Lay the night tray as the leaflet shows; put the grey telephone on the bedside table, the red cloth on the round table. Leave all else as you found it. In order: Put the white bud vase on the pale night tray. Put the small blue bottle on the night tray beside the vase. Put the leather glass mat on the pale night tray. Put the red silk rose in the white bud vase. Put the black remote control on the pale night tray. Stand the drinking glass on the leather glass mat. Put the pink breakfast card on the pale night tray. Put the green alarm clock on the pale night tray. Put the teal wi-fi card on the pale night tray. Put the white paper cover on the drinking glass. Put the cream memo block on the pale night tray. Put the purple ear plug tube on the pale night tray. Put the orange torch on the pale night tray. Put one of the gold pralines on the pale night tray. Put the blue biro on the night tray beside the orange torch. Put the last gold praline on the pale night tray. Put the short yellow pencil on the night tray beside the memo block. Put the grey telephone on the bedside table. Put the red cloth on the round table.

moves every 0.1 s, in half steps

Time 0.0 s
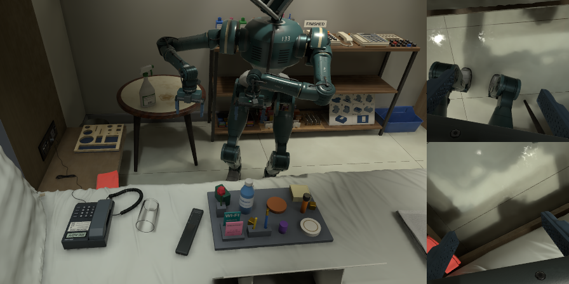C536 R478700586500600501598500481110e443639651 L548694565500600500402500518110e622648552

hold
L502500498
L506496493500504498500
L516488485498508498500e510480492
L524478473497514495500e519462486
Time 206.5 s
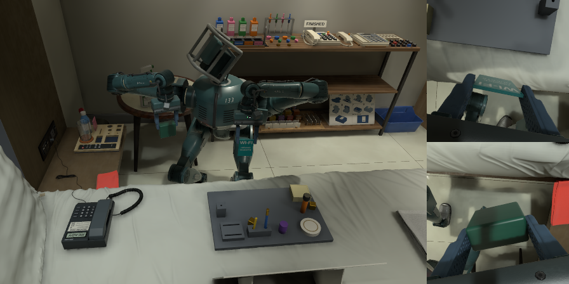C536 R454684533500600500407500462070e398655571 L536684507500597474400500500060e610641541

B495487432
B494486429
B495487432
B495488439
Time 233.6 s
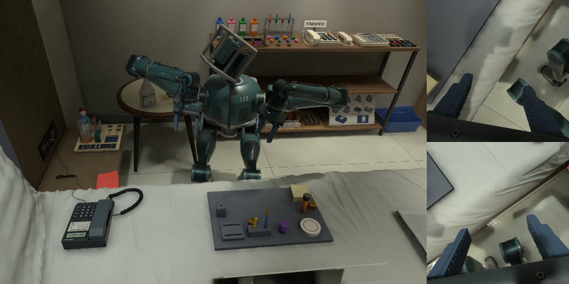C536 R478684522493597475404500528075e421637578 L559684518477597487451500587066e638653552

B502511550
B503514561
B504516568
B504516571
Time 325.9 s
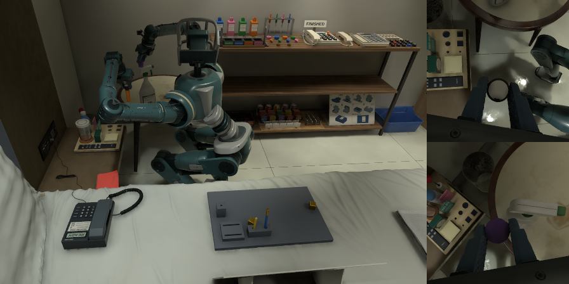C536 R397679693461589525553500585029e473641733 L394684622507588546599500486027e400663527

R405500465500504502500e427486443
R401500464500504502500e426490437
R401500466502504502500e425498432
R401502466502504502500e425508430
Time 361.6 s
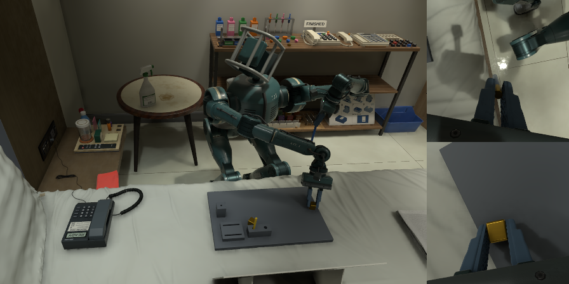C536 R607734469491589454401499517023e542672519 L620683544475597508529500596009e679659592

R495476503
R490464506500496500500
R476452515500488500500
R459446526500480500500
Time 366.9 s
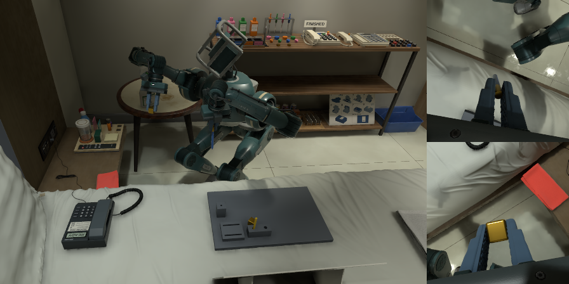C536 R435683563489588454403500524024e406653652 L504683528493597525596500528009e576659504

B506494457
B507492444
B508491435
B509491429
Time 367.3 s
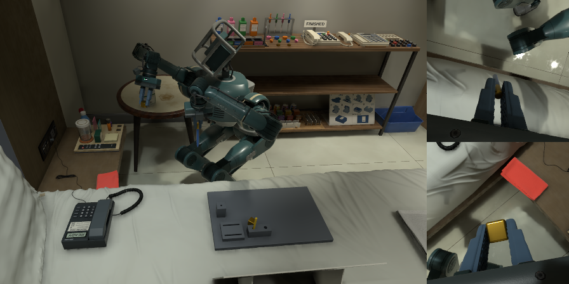C536 R423683578482588457408500539024e408653670 L486683533497597526599500513009e553659498

B510490427
B509490429
B508491434
B508493441
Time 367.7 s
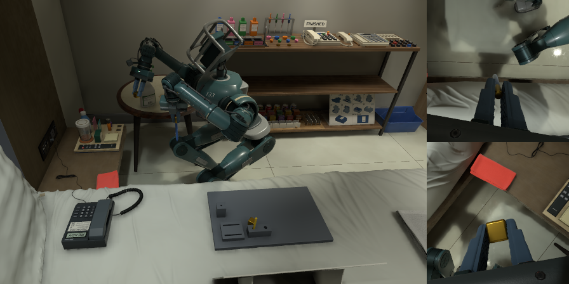C536 R410683601473588461418500557024e416653694 L462683543503597526600499492009e521659495

B507494452
B505495465
B502497481
B501499491
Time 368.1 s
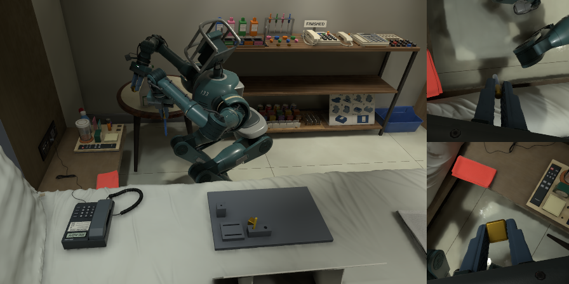C536 R406683614469588464425500566024e421653706 L451683551506597525598499481009e504659497

B502500488
B505500473
B508499457
B511498445
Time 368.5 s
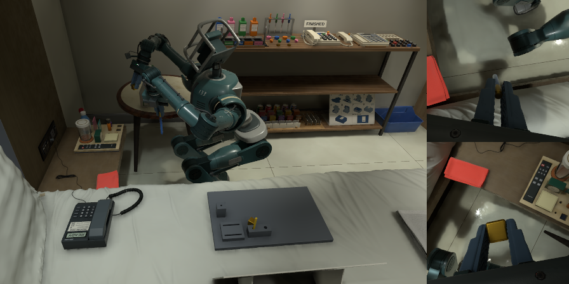C536 R404683621466588467430500571024e426653712 L444683555507597525596500474009e493659497

B512497435
B513497429
B514497427
B514497428
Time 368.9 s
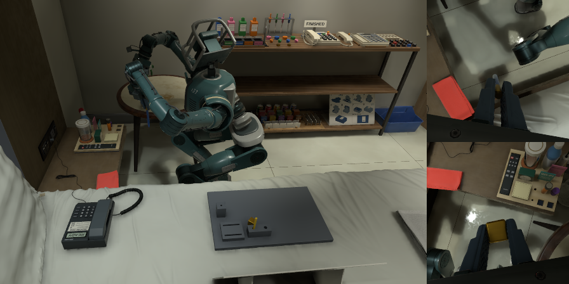C536 R400683643460588474446500584024e441653727 L427683570512597523589500455009e463659503

B512497433
B510497442
B509498453
B506499467
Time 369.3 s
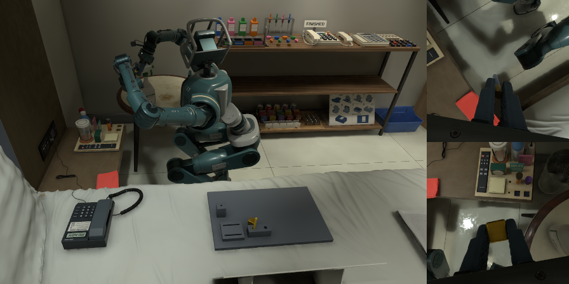C536 R401683662457588482462500592024e456653738 L414683586516597520580499440009e438659514

B503500482
B501500491
B503501486
B505502472
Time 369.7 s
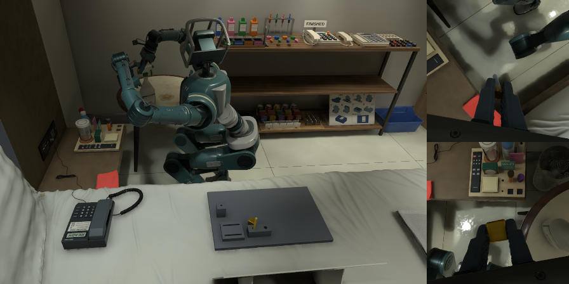C536 R402683667456588484466500594024e460653740 L411682590517597520577500436009e432659517

B508503457
B510504444
B512504435
B513505429
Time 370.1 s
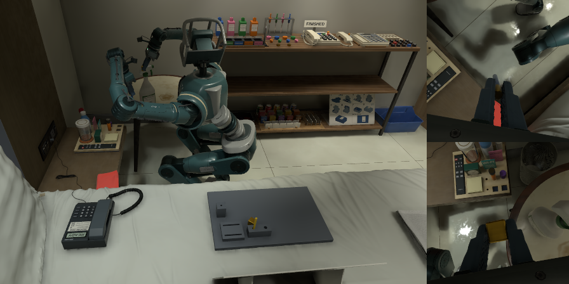C536 R406683681454588491481500598024e475653744 L403683604520597517566500425009e412659528

B513505427
B513505428
B512504433
B510504442
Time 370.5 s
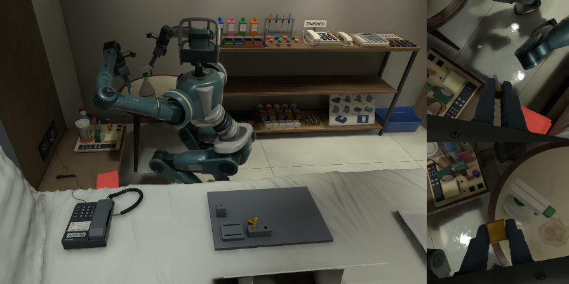C536 R415683699453588501502500600024e496653746 L396683624523597512548499412009e389659548

B508503452
B506502465
B504501480
hold
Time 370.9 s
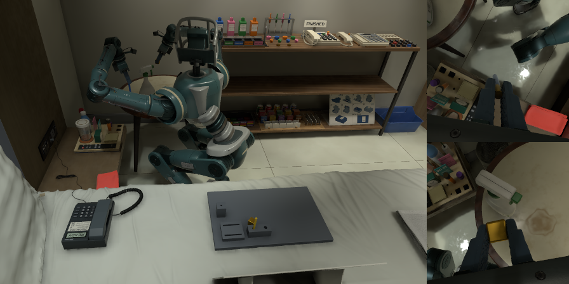C536 R421683707453588506513500599024e507653745 L394683635524597509538499408009e379659560

hold
hold
hold
hold
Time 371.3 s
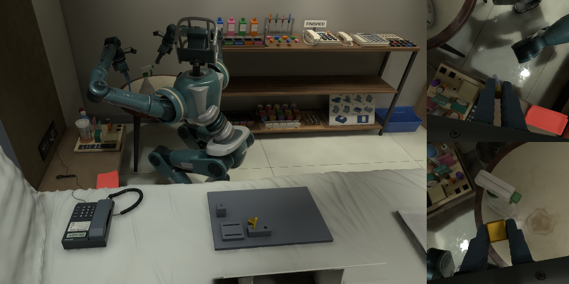C536 R421683707453588506513500599024e507653745 L394683635524597510539500408009e379659560

R488498491
R473496482
R452494467500498500500
R436494455500496500500
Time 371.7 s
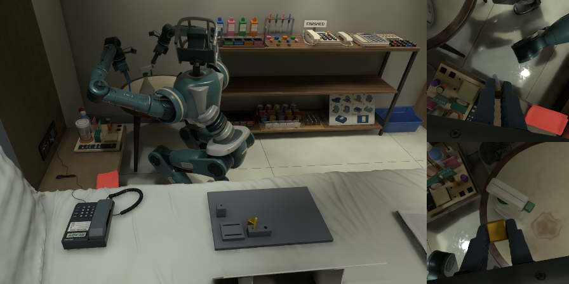C536 R414682702454588506512500599024e500651744 L394683635524597510538500408009e379659560

R420494446500492500500e419470466
R413496440500490502500e415472459
R411498439500492502500e412480454
R409500439500492502500e411488450
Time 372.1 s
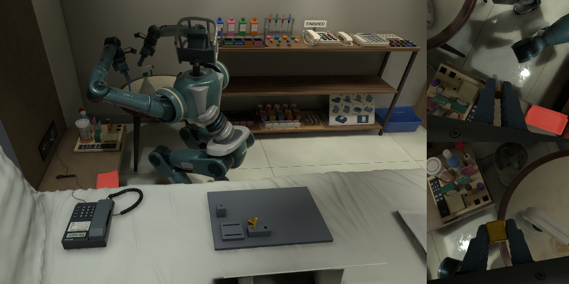C536 R396682689454589503506500600024e482645735 L394683635524597510538500408009e379659560

R409500437500490502500e414494446
R411500438500490502500e417498441
R413504440500490500500e421504440
R418512445502490500500e429510439
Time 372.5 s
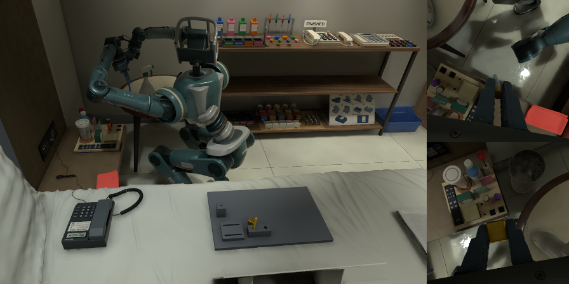C536 R377683676454589499499500600024e464645722 L394682635524597510538500408009e379659560

R432530454502490502500e442518455
R448552466500490502500e457528474
R466576478500490502500e469536493
R480596487500492500500e478544507
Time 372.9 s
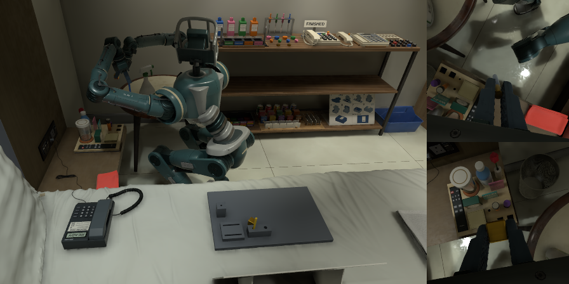C536 R367696669453588497492500600024e454650715 L394683635524597510538500408009e379659560

R487606493500492500500e481546512
R489608494e483546511
R490608492500496500500e481546504
R491608494e480548500
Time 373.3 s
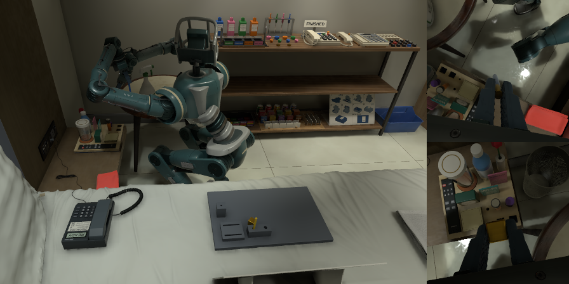C536 R365719668454588495488500599024e449660717 L394683635524597510539500408009e379659560

R491608494e480548498
R489608494e479550493
R489606494e479554491
R491608494e482556490
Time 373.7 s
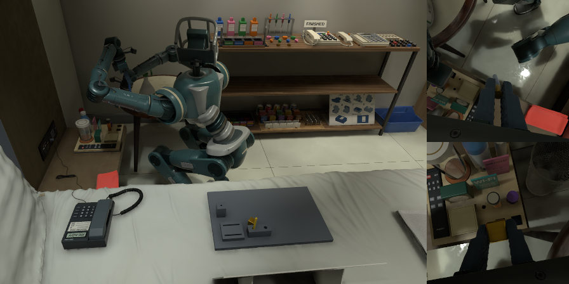C536 R363739666454589495488500599024e444671715 L394683635524597510538500408009e379659560

R489608494e483556486
R489606494e482562482
R491598494e484560480
R493588496e488552481
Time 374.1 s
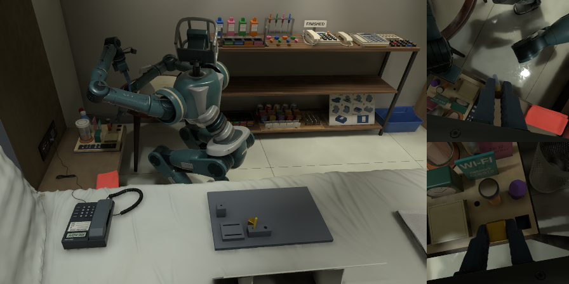C536 R361764665454589495488500599024e440684711 L394683635524597510539500408009e379659560

R493564496
R494540499
R498520500
hold
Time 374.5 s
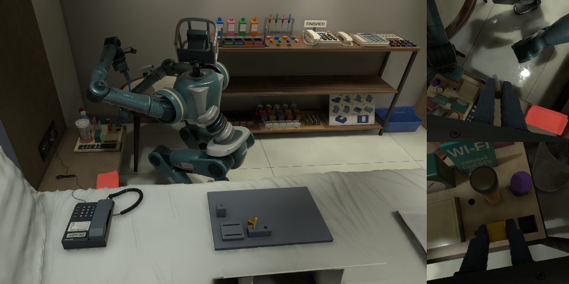C536 R360772664454588495488500599024e439691709 L394682635524597510539500408009e379659561

hold
hold
R500498500
hold
R500498500
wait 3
R500506500
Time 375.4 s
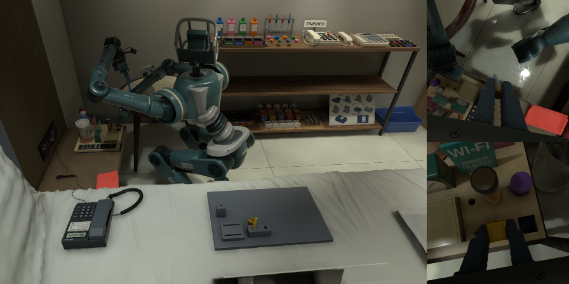C536 R360772664454588495488500599024e439691709 L394683635524597510538500408009e379659561

R498514500
R498518500
R500514500
R500508500
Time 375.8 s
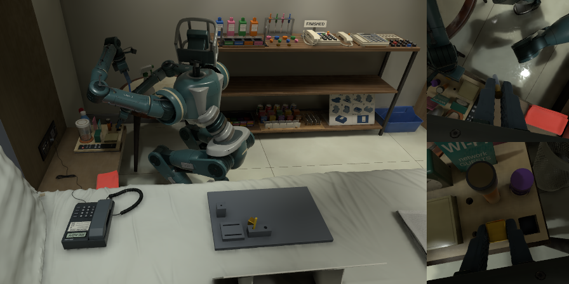C536 R360775664454588495488500599024e439693708 L394683635524597510538500408009e379659561

hold
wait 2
R502502498
hold
R500506498
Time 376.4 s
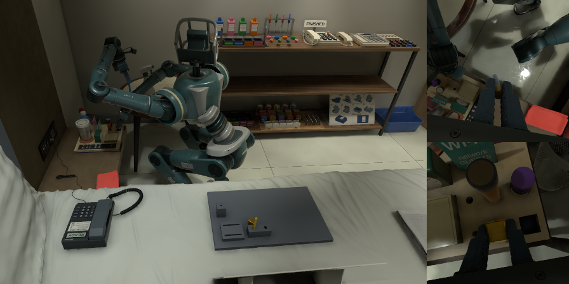C536 R360775664454588495488500599024e439693708 L394683635524597510538500408009e379659561

R500510500
R500514500
R500516500
R500514500
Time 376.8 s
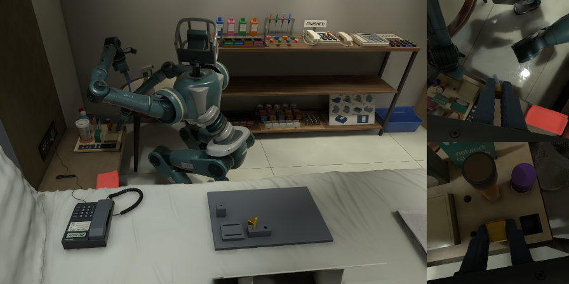C536 R360778664454588495488500599024e439695707 L394683635524597510538500408009e379659561

R500512500
hold
hold
hold
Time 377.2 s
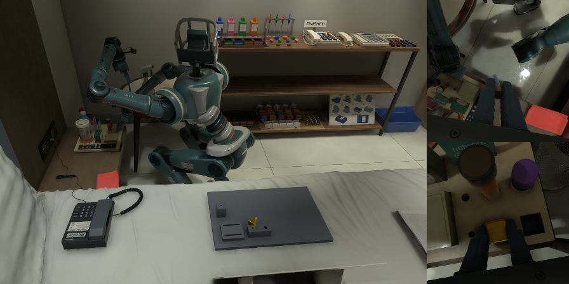C536 R360780664454588495488500599024e439696707 L394683635524597510538500408009e379659561

R500500500500500500510
R500500500500500500506
hold
hold
